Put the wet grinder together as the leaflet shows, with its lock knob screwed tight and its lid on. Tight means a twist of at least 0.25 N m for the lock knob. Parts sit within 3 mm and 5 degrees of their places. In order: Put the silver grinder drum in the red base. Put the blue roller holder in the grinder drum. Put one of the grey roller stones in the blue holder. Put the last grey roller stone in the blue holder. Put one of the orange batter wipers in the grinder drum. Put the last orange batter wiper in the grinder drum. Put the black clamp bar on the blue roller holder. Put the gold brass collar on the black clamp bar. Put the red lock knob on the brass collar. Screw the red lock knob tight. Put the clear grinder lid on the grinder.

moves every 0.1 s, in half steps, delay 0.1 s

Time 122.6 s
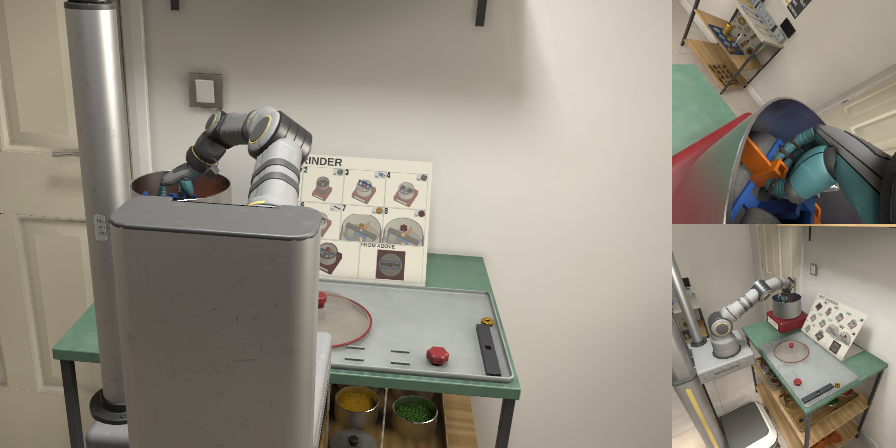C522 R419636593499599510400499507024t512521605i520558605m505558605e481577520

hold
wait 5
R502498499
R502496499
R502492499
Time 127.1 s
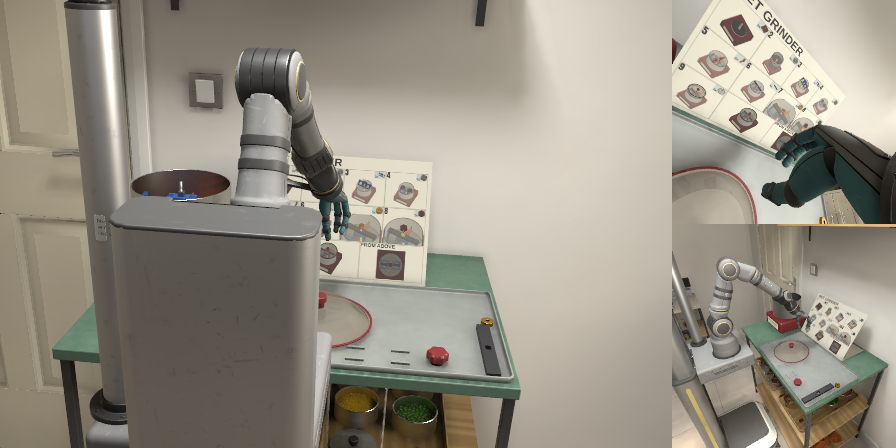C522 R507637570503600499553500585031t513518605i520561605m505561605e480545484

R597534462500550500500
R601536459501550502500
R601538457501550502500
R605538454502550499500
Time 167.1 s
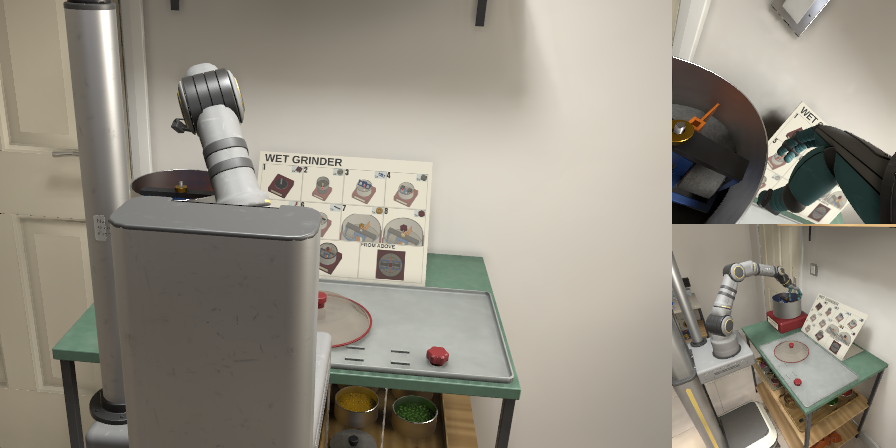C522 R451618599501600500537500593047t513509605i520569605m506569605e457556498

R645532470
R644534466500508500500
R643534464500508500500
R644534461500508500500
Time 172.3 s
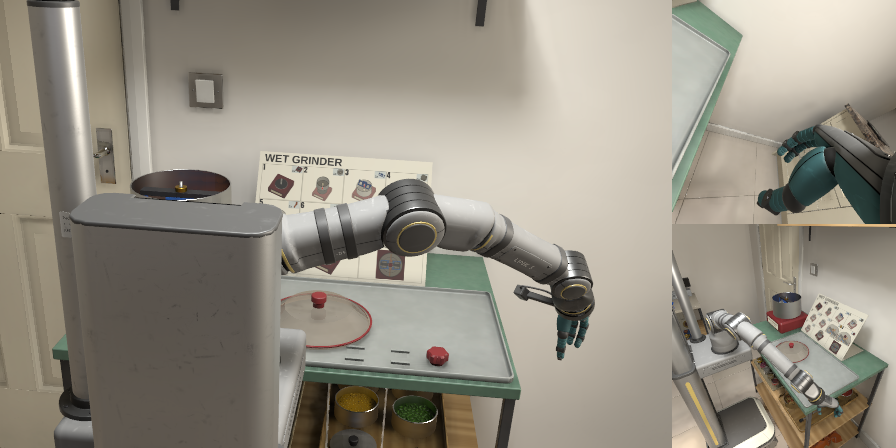C522 R611665512500600501566499575047t513509605i520569605m506569605e527588468

B503565500
B503566500
B503566500
B503562500
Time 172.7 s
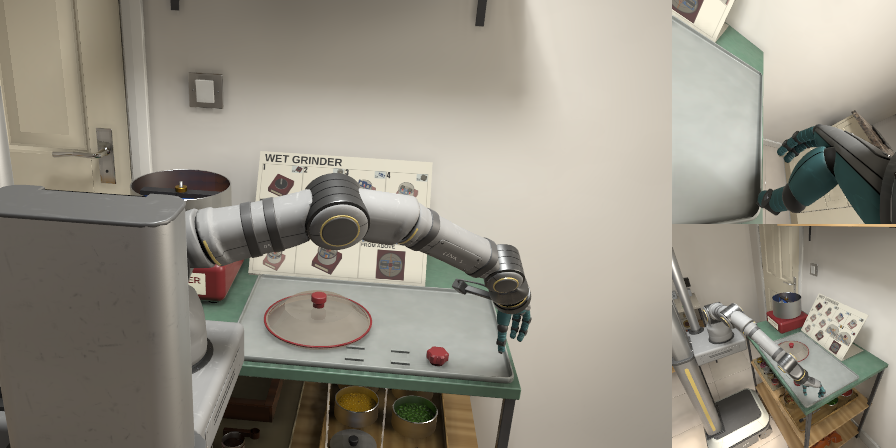C522 R584665516500600501566499575047t513509605i520569605m506569605e500588472

B503556500
B502547500
B502537500
B501525500
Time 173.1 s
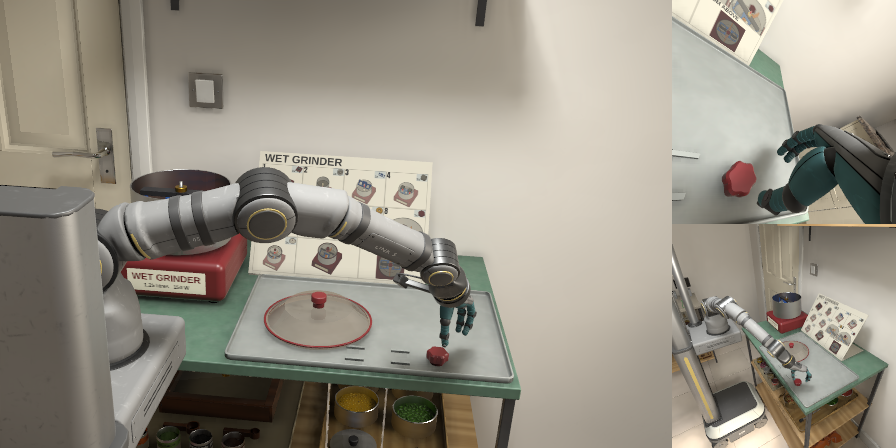C522 R560664519501600501566499575047t513509605i520569605m506569605e477588475

B500513500
hold
hold
hold
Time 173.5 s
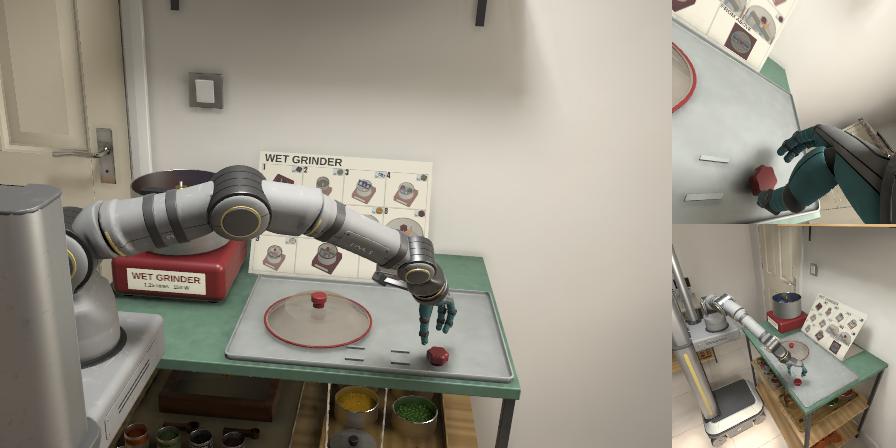C522 R553664520501600501566499575047t513509605i520569605m506569605e470588476

hold
R509500503
R518504505
R518514505
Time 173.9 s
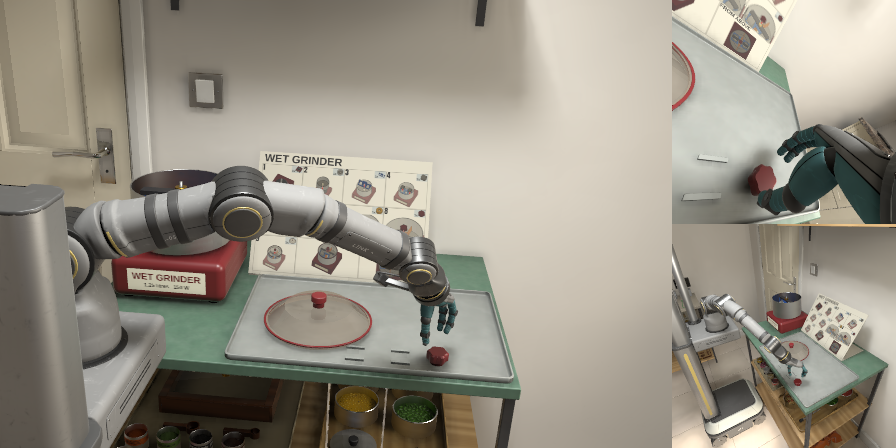C522 R554664520500600501566499575047t513509605i520569605m506569605e470588476

R509522503
R503520501
hold
hold
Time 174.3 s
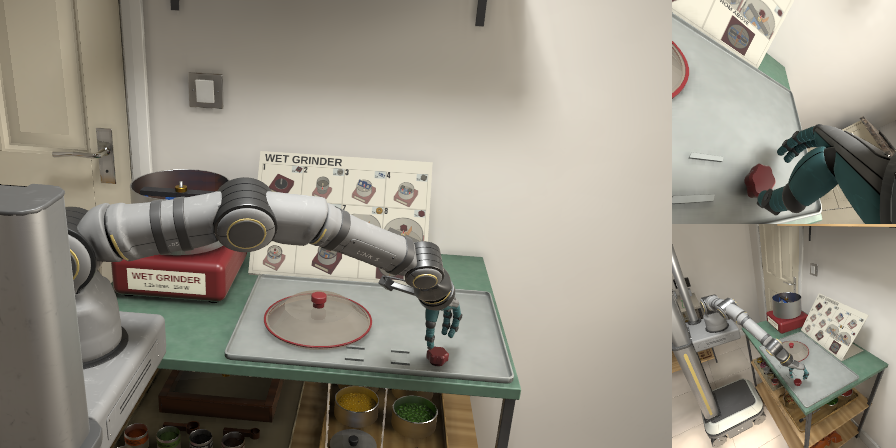C522 R556667520500600501566499575047t513509605i520569605m506569605e471593477

hold
R500500500
hold
hold
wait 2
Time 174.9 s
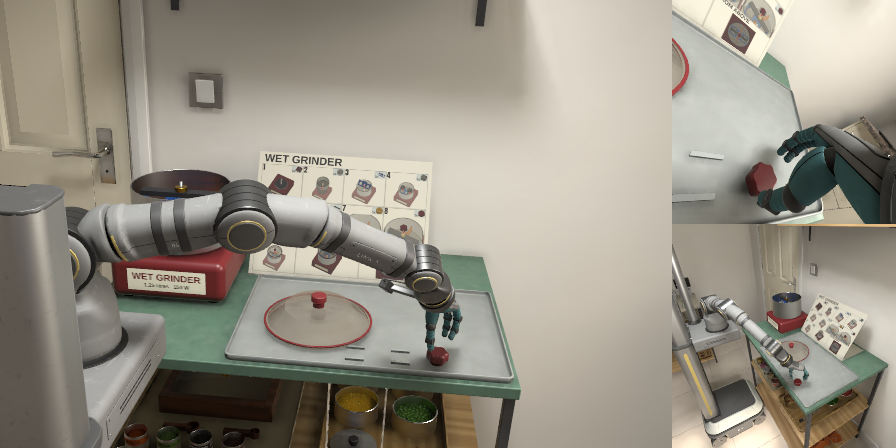C522 R556668520500600501566499575047t513509605i520569605m506569605e471594477

hold
R498512501
R497524502
R497534502
R498534501
R498530501
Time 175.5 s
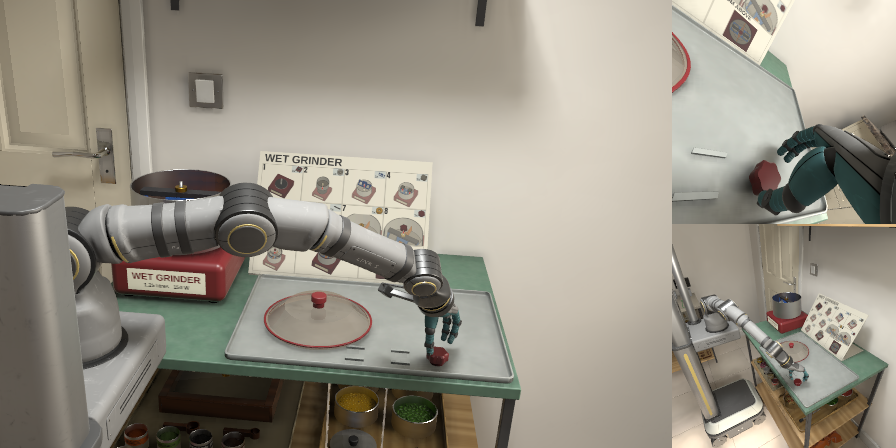C522 R556671520500600501566499575047t513509605i520569605m506569605e471595477

R500524500
hold
hold
hold
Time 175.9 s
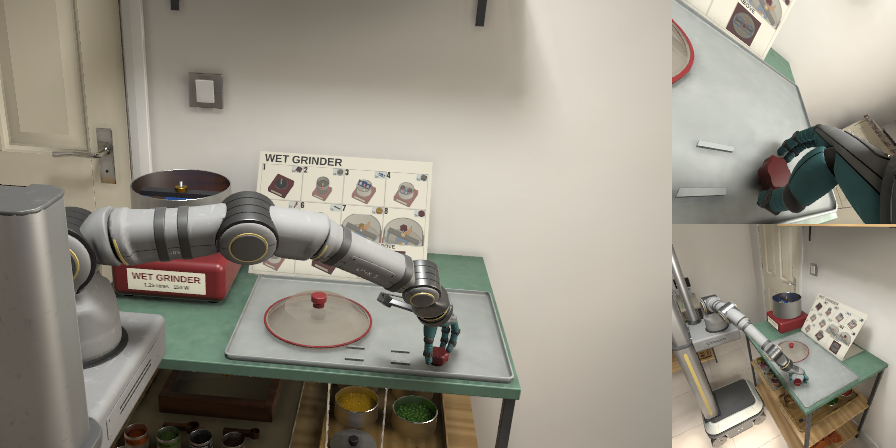C522 R556675520500600501566499575047t513509605i520569605m506569605e472598478

R498500501
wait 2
Rt500504500i500497500m499498500
Rt500506500i500495500m499495500
Ri500495500
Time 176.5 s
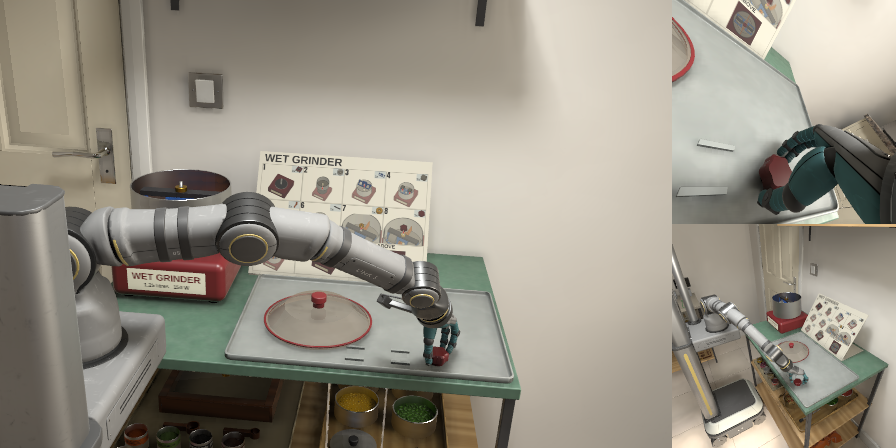C522 R556675520500600501566499575044t513511605i520567605m505568605e472598477

Rt500505500i500495500m500496500
Rt500504500i500495500m500496500
Rt500499500i499500500m500496500
Rt500501500i500499500m501500500
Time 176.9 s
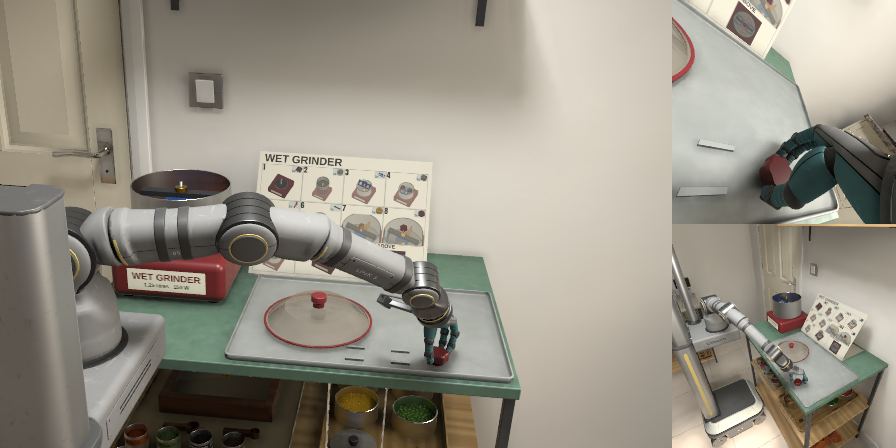C522 R556675520500600501566499575036t513514605i520562605m505563605e472598477

Rt501508498i499496499m500498499
Rt501516497i499493499m500496499
Rt501513498
Rt501513498i499493499m500494499
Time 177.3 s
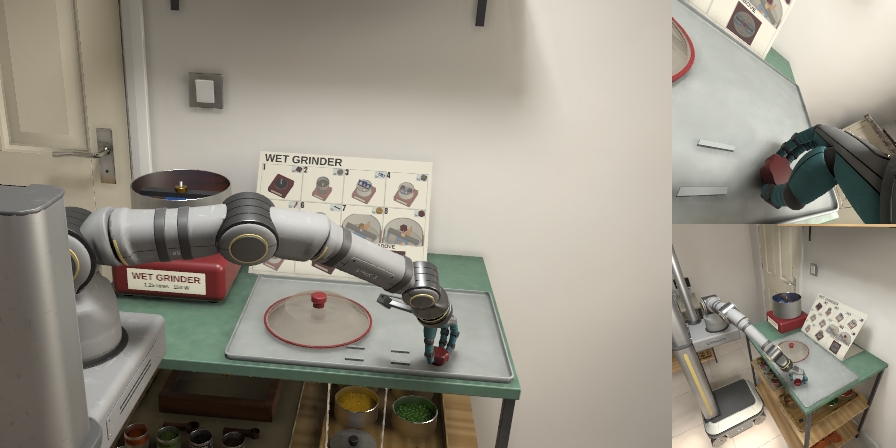C522 R556675520500600501566499575034t513516604i520562605m505563605e472598477

hold
hold
R498484501
R497470502i500492498m500493498
R485452510500496500500t501513497
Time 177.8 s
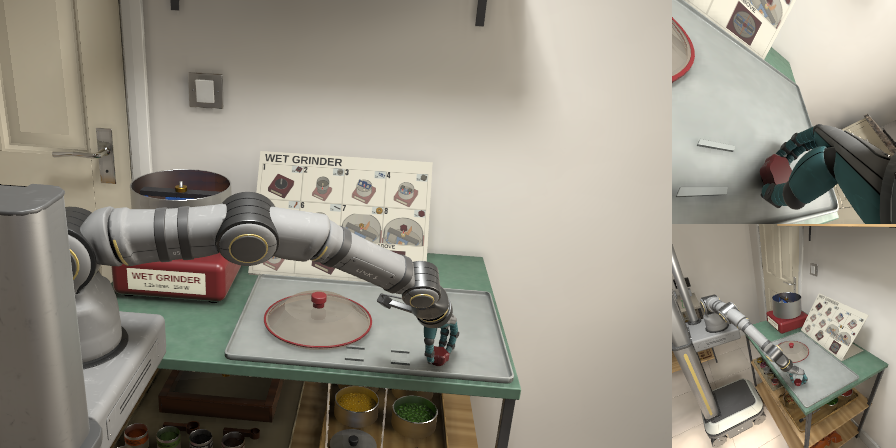C522 R556675520500600501566499575033t513516604i520562605m505563605e472598477

R469444519500492500500t501514497
R443440534500484500500i499493499
R419442549500476500500t501515497
R400444560498468501500t501516497i498492499
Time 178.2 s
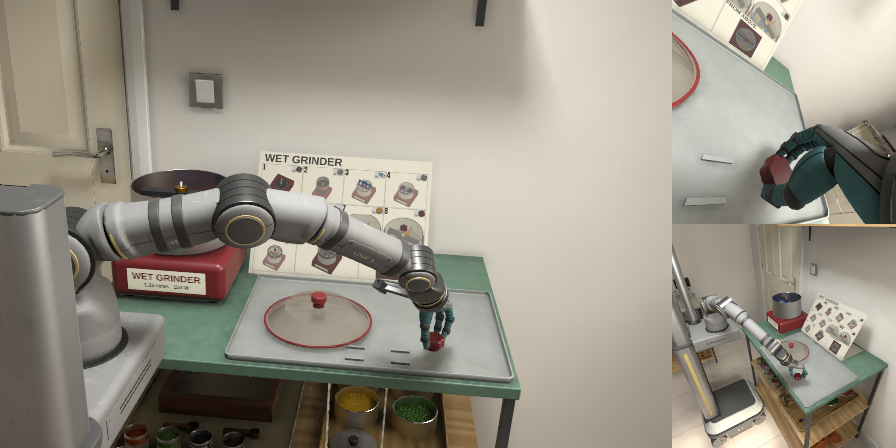C522 R552667522501600501563499578033t513516604i521561605m505562605e470589476

R389444565498464501500t502518496i499491498m499492498
R384442568498460501500i499491498
R383442569500456500500
R381442570500452500500
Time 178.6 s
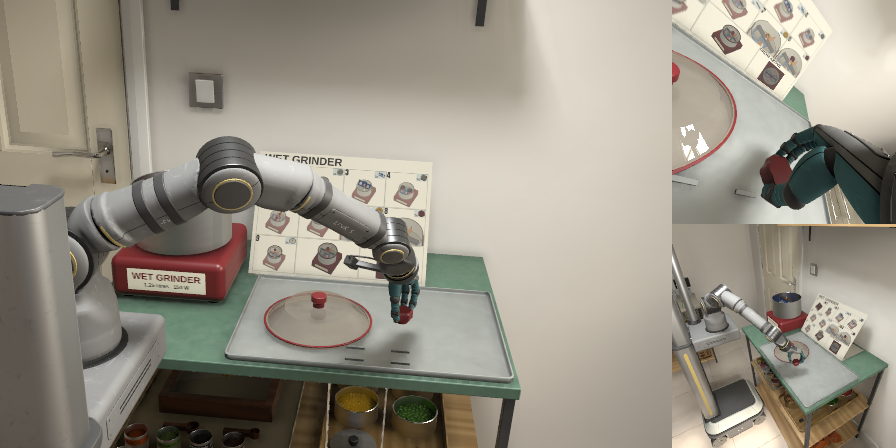C522 R536659532501600500548499588033t513516604i520561605m505562605e465576475

R383444569501450502500
R384444568499450503500
R387446569499450503500
R390446566498450501500
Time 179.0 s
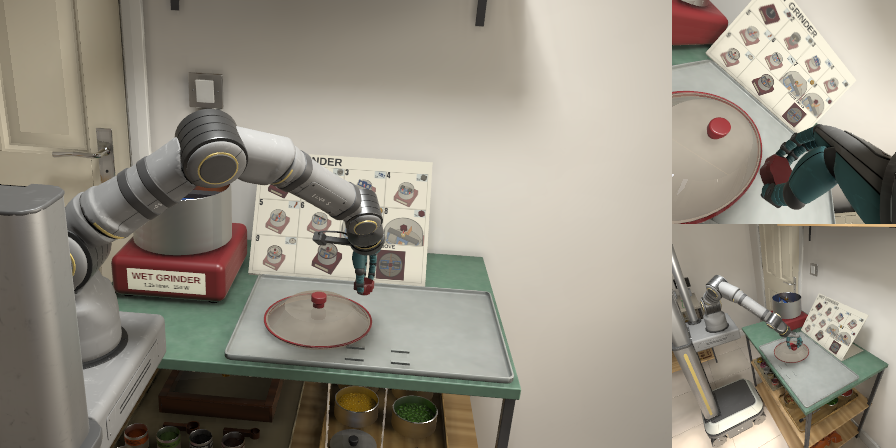C522 R518650543501600501524499597033t513516604i520561605m505562605e459567475

R392448565500450500500
R394448564500450500500
R395448563500450500500
R397450562498448501500
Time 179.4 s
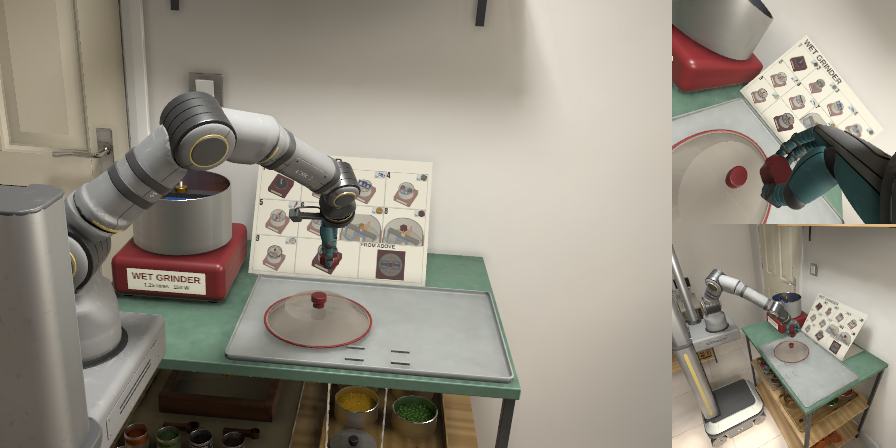C522 R501641553501600500497500600033t513516604i520561605m505562605e455562476

R397450562499448503500
R398450561501450502500
R397450562501450502500
R396450560500450500500
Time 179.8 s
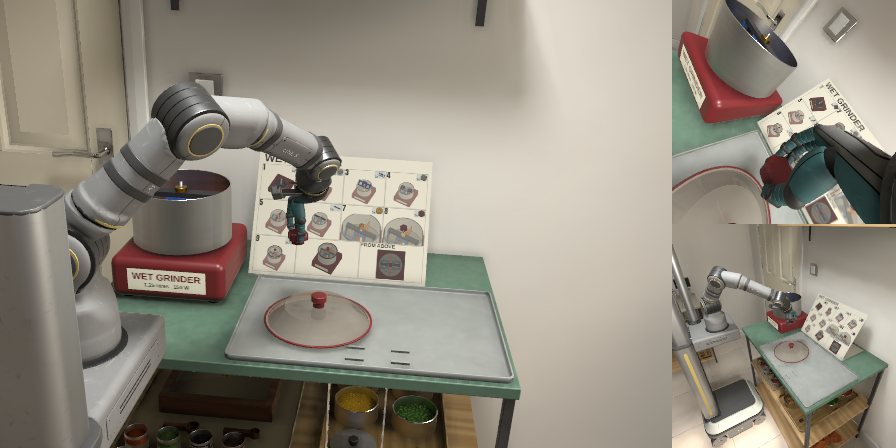C522 R485633563501600500470500595033t513516604i520561605m505562605e452559480

R396448560500450500500
R394448561500450500500
R394446564500450500500
R390448566498450501500
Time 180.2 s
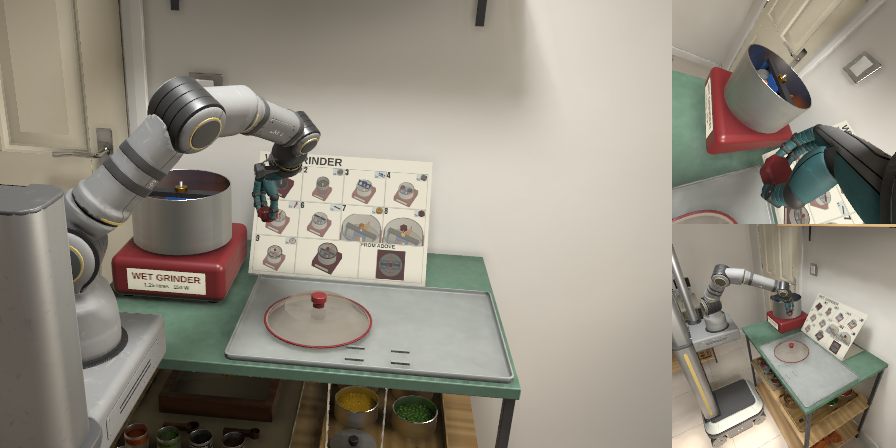C522 R468625573501600501445500583033t513516604i520561605m505562605e449559486

R387448569498450501500
R383450569498452501500
R381452570500452500500
R380454569501454502500
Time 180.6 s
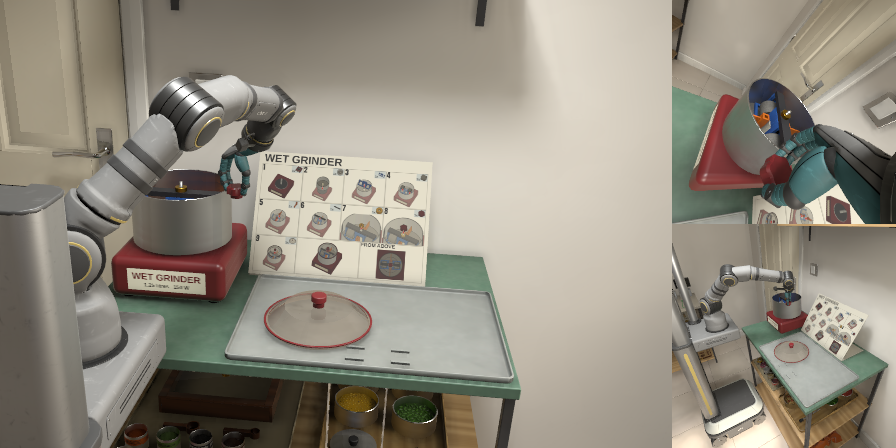C522 R448616585500600500422500563033t513516604i520561605m505562605e446562498

R381456570501458502500
R386464567500462500500
R392478562500468500500
R413504550500474500500
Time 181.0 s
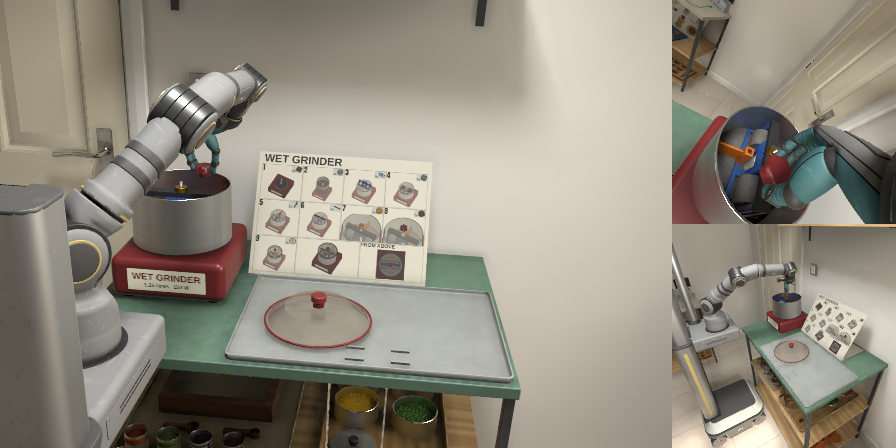C522 R432610595500600500411500545033t513516604i520561605m505562605e442566509

R437528536500482500500
R464540522
R482540510
R493528505
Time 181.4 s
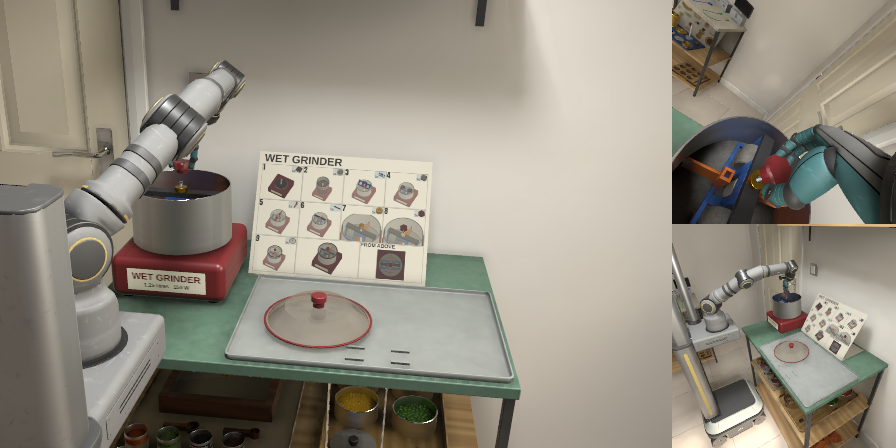C522 R420612601500600500406500534033t513516604i520561605m505562605e437572518

hold
hold
hold
hold
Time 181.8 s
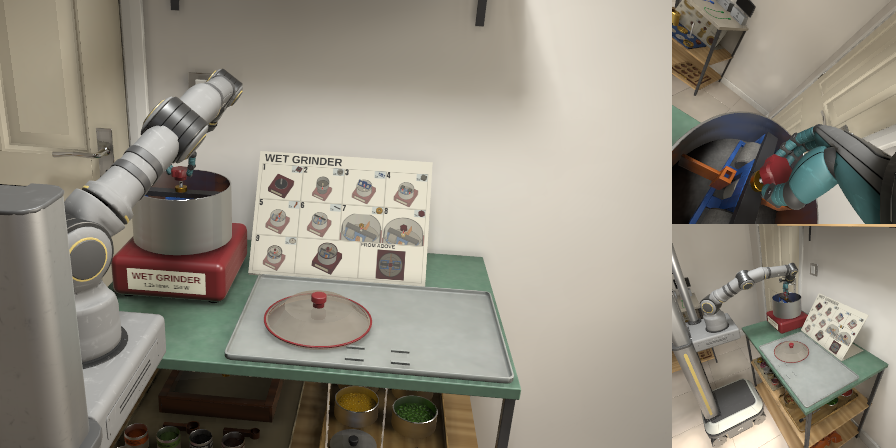C522 R419616602500600500406500534033t513516604i520561605m505562605e437573519

hold
hold
hold
R502500499
hold
hold
R502498499
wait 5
R500500500501500502500
R500502500502500503500
R502506499
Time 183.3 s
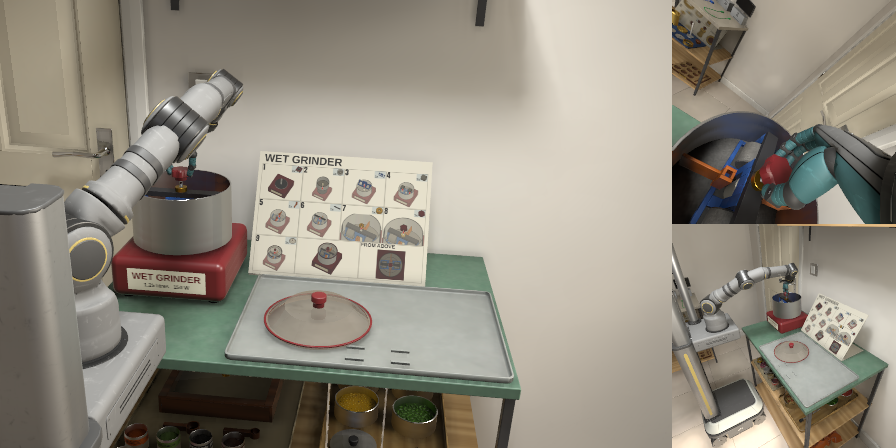C522 R420616602500600500406500534033t513516604i520561605m505562605e437573518

R502508499
R502510499501500502500
R500510500
R500510500
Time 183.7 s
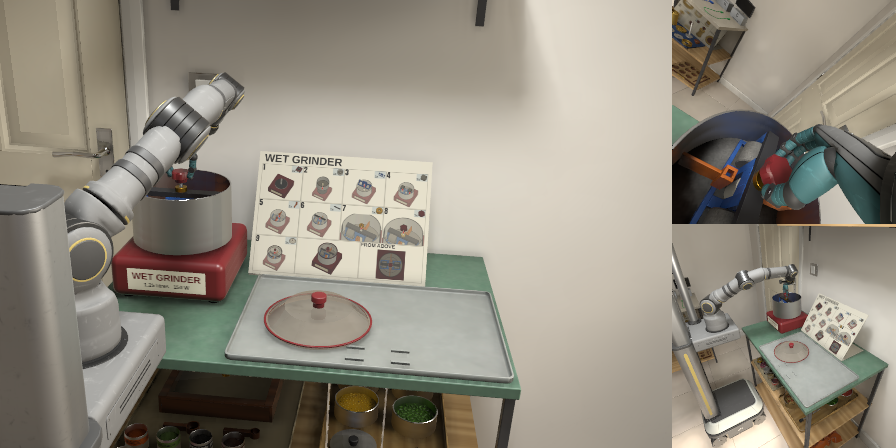C522 R420618602499600501406499534033t513516604i520561605m505562605e438573518

R500512500
R500500500
R501498502t500517496i498491498m501492497
hold
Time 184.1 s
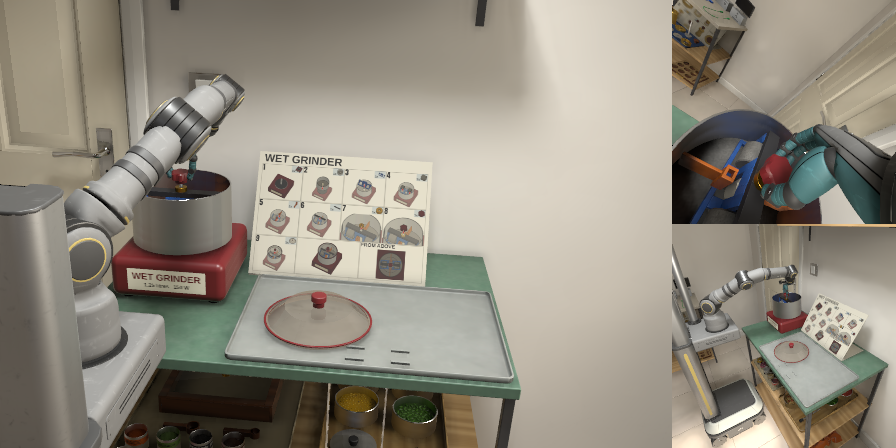C522 R420618602499600501406498534033t513516604i520561605m505562605e439572517

hold
hold
hold
R500496500
R500492500
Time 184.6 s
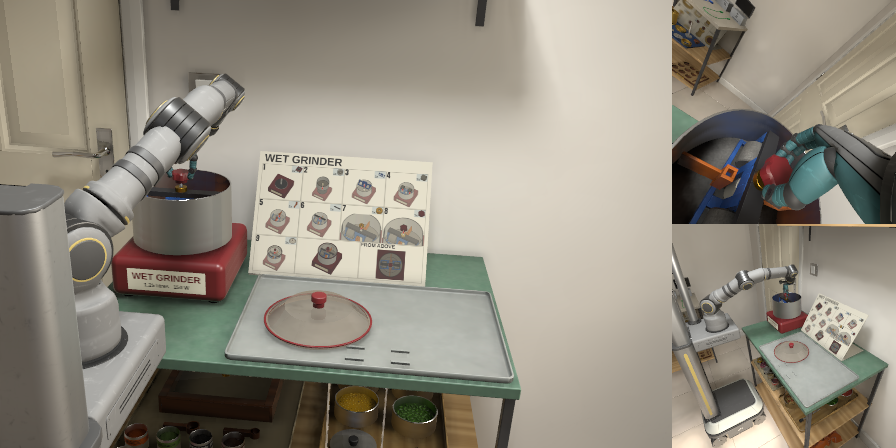C522 R420618602499600501406498534033t512516604i520561605m506562604e438573518

R500488500
R500488500t503518496m500492498
hold
hold
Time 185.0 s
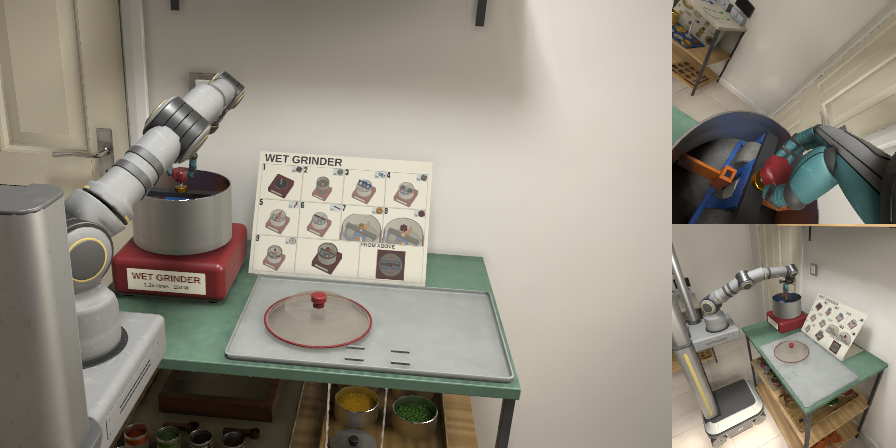C522 R420616602499600501406498534033t512516604i520561605m506562604e438572518

hold
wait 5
R500500500496500498500
hold
R500502500
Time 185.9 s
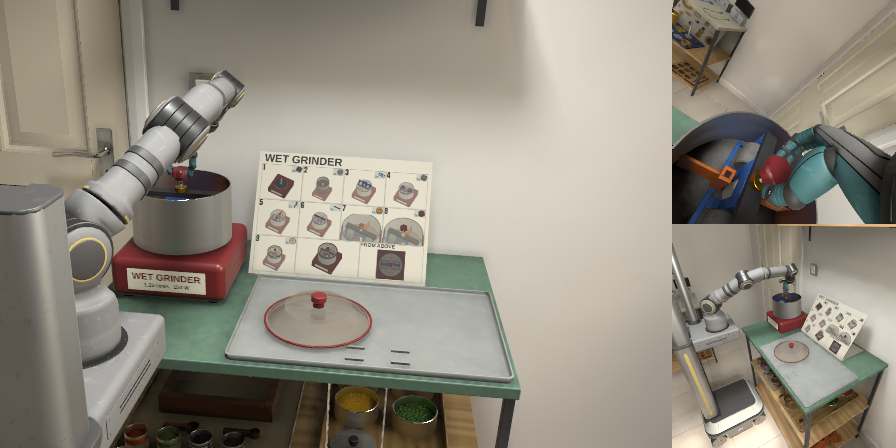C522 R420616602499600501406499534033t513516604i520561605m506562605e438573518

hold
R503502501
R501504502
R500506500
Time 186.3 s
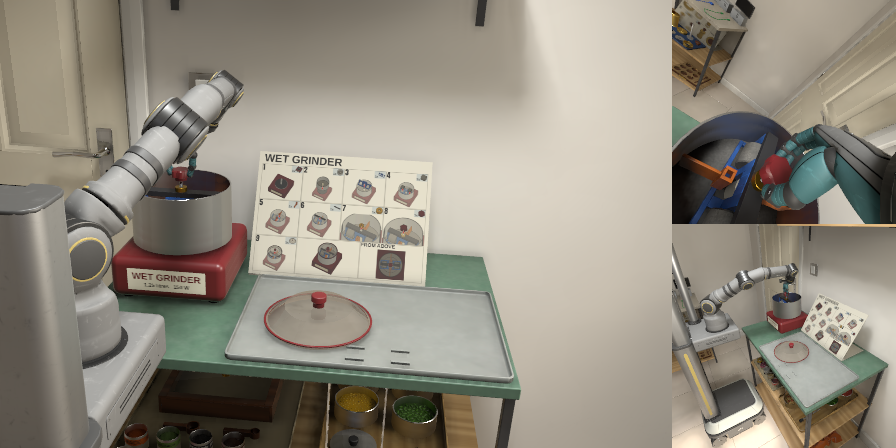C522 R420616602499600499406500534033t513516604i520561605m506562605e437573519

R500508500
R502510499
R502510499
R500512500
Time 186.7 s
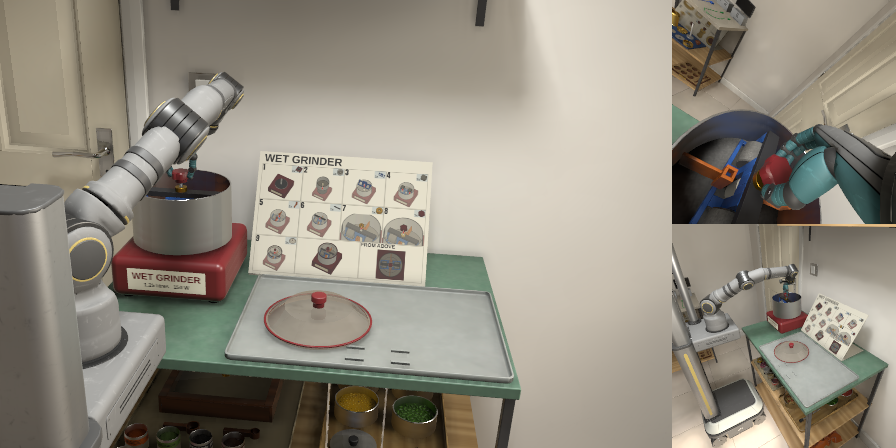C522 R420618602500600500406500534033t513516604i520561605m506562605e438573519

R502512499
R502512499
R502508499
R502498499
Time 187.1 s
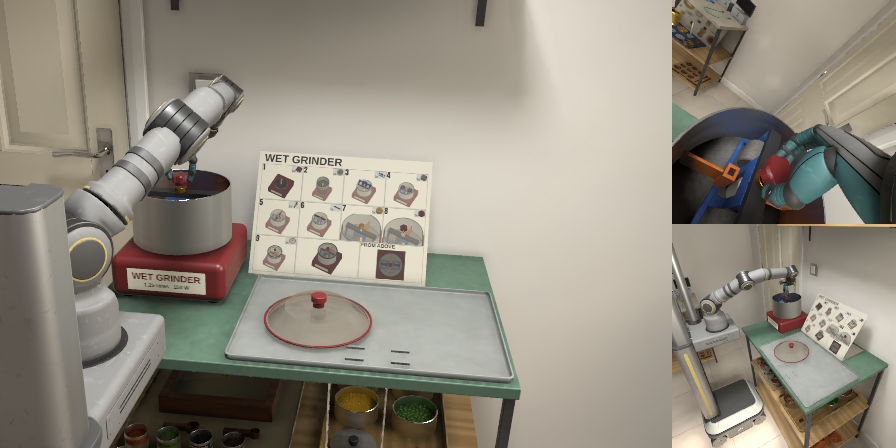C522 R420619602499600500406500534033t513516604i520561605m506562605e438573518

hold
hold
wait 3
R502498499500506500500
R502498499500520500500
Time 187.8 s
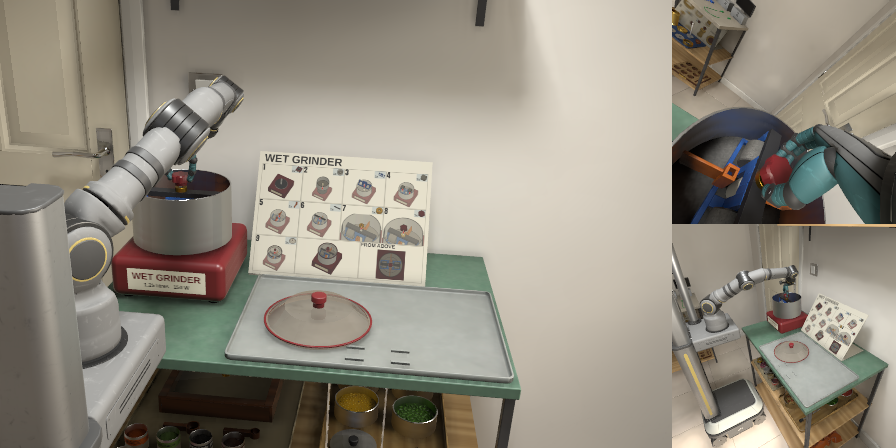C522 R420619602500600499406500534033t513517604i519561605m506562605e438573519

R502498499500558500500
R500498500499598498500t502516497i500492499m499492498
R499498498499628498500
R499500498499644498500
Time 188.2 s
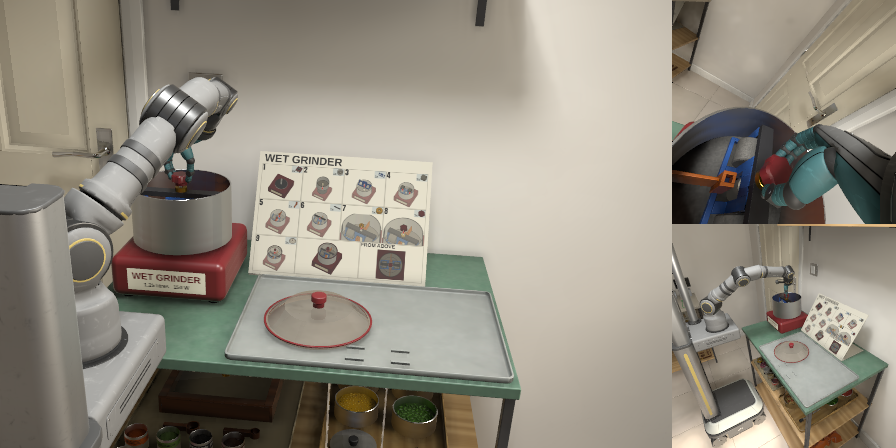C522 R419619602500600499422501562033t512516604i520561605m506562605e438567513

R501500497500646500500
R502500499502644499500
R502500499502640499500
R502498499502638499500
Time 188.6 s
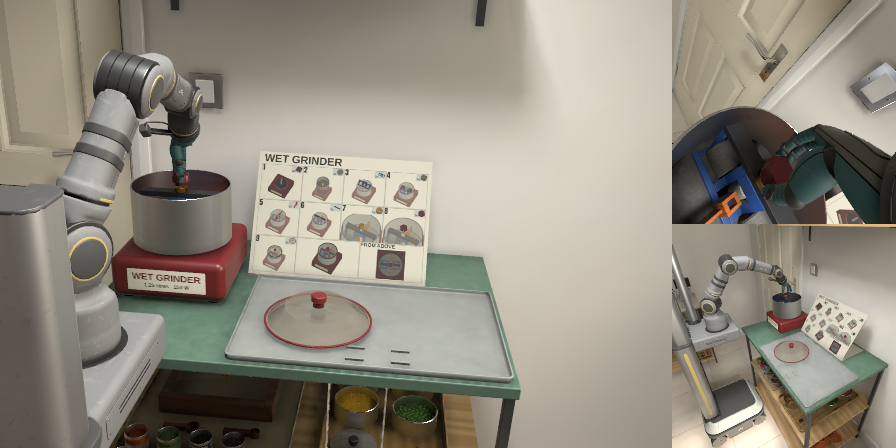C522 R419620602500600497489503599033t512517604i521561605m505563605e424552503

R502498499502640499500t504515497
R503498501502646496500
R501498502501650494500
R501498502500652493500
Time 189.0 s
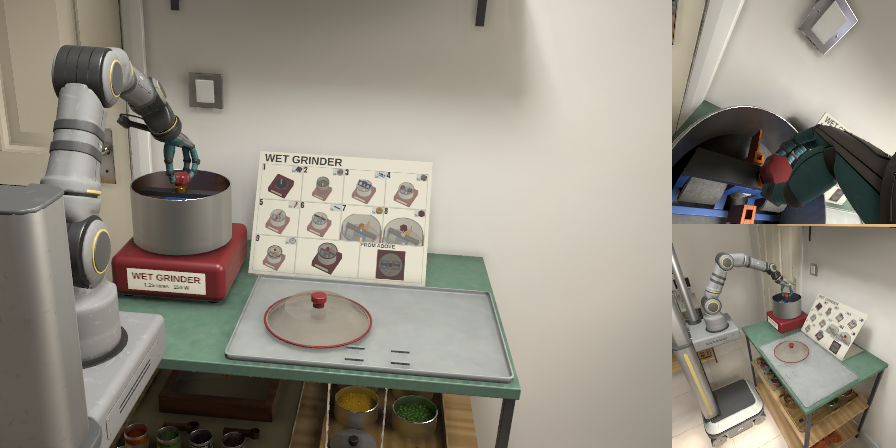C522 R420619602497600498560504580033t514517605i521562606m505563605e409550504

R501498502500652493500
R501498502500650493500
R500498500499624496500
R499498498499580496500
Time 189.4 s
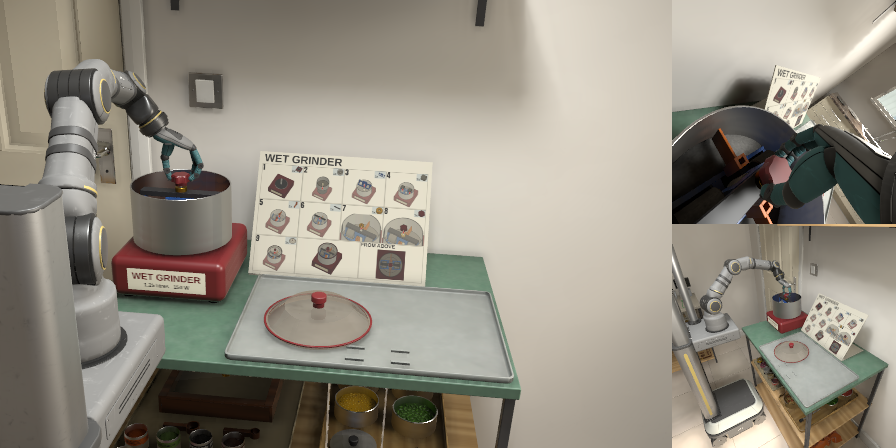C522 R420619603498600499599502510033t513515605i521560605m505561605e400561518

hold
hold
hold
hold
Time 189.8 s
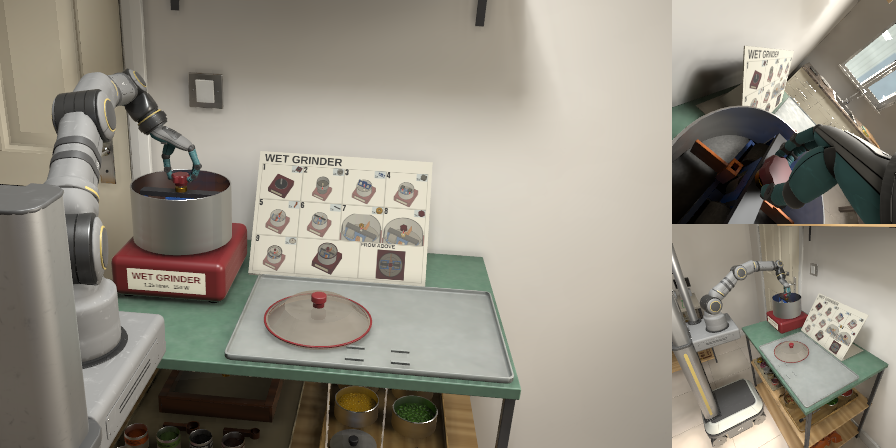C522 R420619603500600499599500485033t513516605i521561606m505561605e398571525

hold
Rt501509498i499496499m500497499
R500498500500492500500t500499500i500499500m500499500
R500498500501456502500i500501500m500501500
R500498500501414502500t500498500i500501500m500501500e517410430
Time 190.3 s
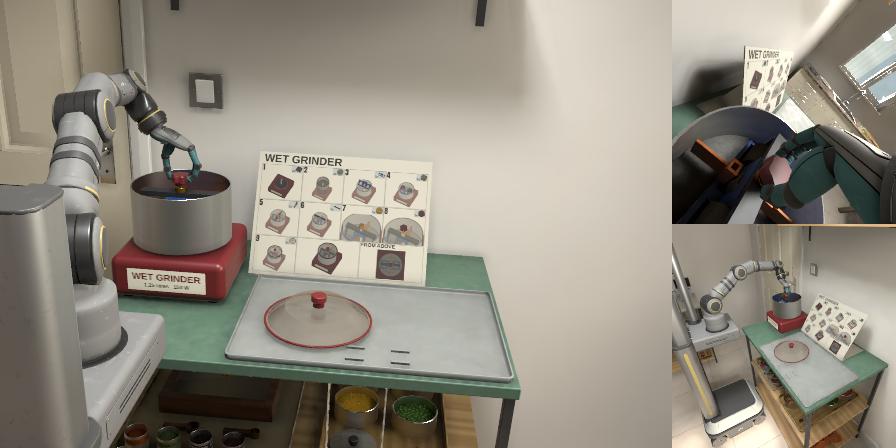C522 R420619603500600499599500487035t513514605i521562606m505562605e398571526

R501498497501380502500t500498500i500502500m500502500
R501498497501364502500t500498500i500503500m500503500
R498500497501358502500t500497500i500505500m500504500
R498500497501358502500t499498500m500502500
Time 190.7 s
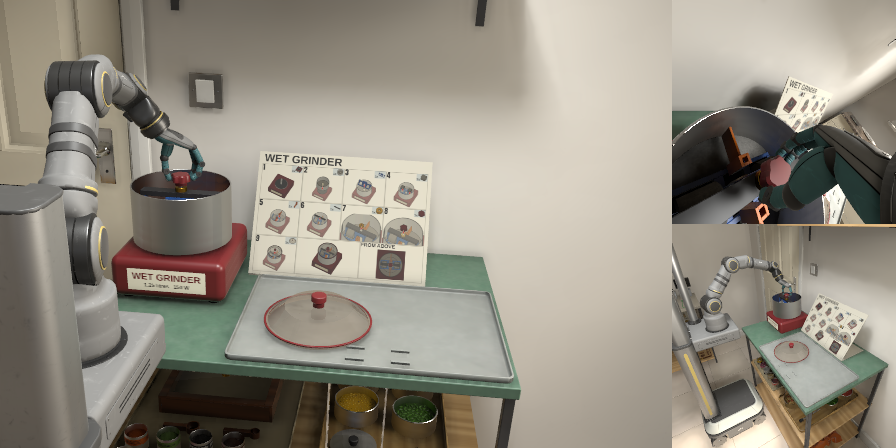C522 R420619603499600499588502547040t513512605i521564606m505565605e401557514

R499498498501358502500t499499500m500501500
R502498499503362501500
R504498499503364501500t500501500i499500500
R506496501504364502500
